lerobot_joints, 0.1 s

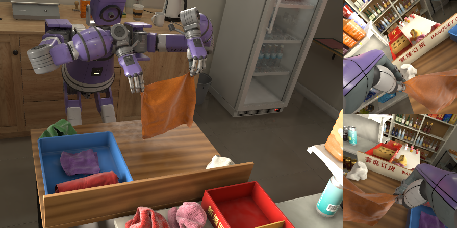R joints 130 22 -70 115 62 -95 96, 496 56 275, 10 29 -95, 99 -5 9, 0, tips 15 46 123, 23 52 126, 4 47 126, -13 47 122. L joints 136 64 -61 112 80 -101 43, 492 278 336, 4 6 -100, -100 0 -4, 0, tips 15 -43 125, 21 -53 126, 4 -47 125, -12 -47 121. Torso joints 340. Base. Camera 1634 -404 927, -75 41 -52, 39 91 16
{"right_j1.pos": 130.4, "right_j2.pos": 21.9, "right_j3.pos": -70.4, "right_j4.pos": 114.9, "right_j5.pos": 62.3, "right_j6.pos": -95.3, "right_j7.pos": 95.8, "right_grip.pos": 0, "right_thumb_x.pos": 14.5, "right_thumb_y.pos": 46.1, "right_thumb_z.pos": 123.2, "right_index_x.pos": 23.4, "right_index_y.pos": 51.9, "right_index_z.pos": 126.1, "right_middle_x.pos": 3.9, "right_middle_y.pos": 47.3, "right_middle_z.pos": 125.6, "right_ring_x.pos": -13.0, "right_ring_y.pos": 46.9, "right_ring_z.pos": 121.7, "left_j1.pos": 135.8, "left_j2.pos": 64.1, "left_j3.pos": -61.1, "left_j4.pos": 112.2, "left_j5.pos": 79.7, "left_j6.pos": -100.7, "left_j7.pos": 42.6, "left_grip.pos": 0, "left_thumb_x.pos": 15.0, "left_thumb_y.pos": -43.2, "left_thumb_z.pos": 124.7, "left_index_x.pos": 21.1, "left_index_y.pos": -53.3, "left_index_z.pos": 126.3, "left_middle_x.pos": 3.7, "left_middle_y.pos": -47.2, "left_middle_z.pos": 125.4, "left_ring_x.pos": -12.3, "left_ring_y.pos": -47.3, "left_ring_z.pos": 121.1, "t1.pos": 340.4, "forward.pos": 0.0, "left.pos": 0.0, "turn_left.pos": 0.0}

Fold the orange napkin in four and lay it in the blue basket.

{"right_j1.pos": 134.7, "right_j2.pos": 19.7, "right_j3.pos": -70.4, "right_j4.pos": 113.7, "right_j5.pos": 69.1, "right_j6.pos": -100.5, "right_j7.pos": 93.8, "right_grip.pos": 0, "right_thumb_x.pos": 17.1, "right_thumb_y.pos": 59.8, "right_thumb_z.pos": 117.6, "right_index_x.pos": 20.2, "right_index_y.pos": 38.8, "right_index_z.pos": 120.7, "right_middle_x.pos": 4.6, "right_middle_y.pos": 41.7, "right_middle_z.pos": 122.5, "right_ring_x.pos": -13.0, "right_ring_y.pos": 46.9, "right_ring_z.pos": 121.7, "left_j1.pos": 133.6, "left_j2.pos": 68.6, "left_j3.pos": -59.8, "left_j4.pos": 116.3, "left_j5.pos": 83.3, "left_j6.pos": -98.8, "left_j7.pos": 44.1, "left_grip.pos": 0, "left_thumb_x.pos": 17.3, "left_thumb_y.pos": -61.5, "left_thumb_z.pos": 117.4, "left_index_x.pos": 19.9, "left_index_y.pos": -40.1, "left_index_z.pos": 121.1, "left_middle_x.pos": 4.5, "left_middle_y.pos": -42.0, "left_middle_z.pos": 122.5, "left_ring_x.pos": -12.3, "left_ring_y.pos": -47.2, "left_ring_z.pos": 121.1, "t1.pos": 338.9, "forward.pos": 0.0, "left.pos": 0.1, "turn_left.pos": 0.0}
